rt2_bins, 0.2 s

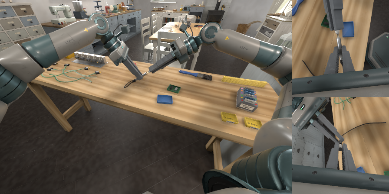R 565 -270 159, 35 74 -58, 35 -67 -65, 11. L 590 -214 122, -24 -52 -82, -91 42 0, 10. Camera 132 -38 419, 68 -31 -66, -42 -91 0

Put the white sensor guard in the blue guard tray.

0 126 125 130 128 128 128 255 128 128 128 128 128 128 255
